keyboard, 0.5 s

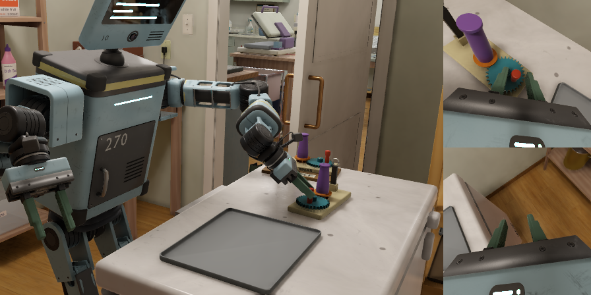R -281 391 817, 43 77 -47, -77 4 -64, 43. L 264 494 1325, 74 67 -7, -11 2 -99, 37. Base. Camera 563, 1 27 96, 100 -4 0

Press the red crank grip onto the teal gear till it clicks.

L> a50 r54 w5
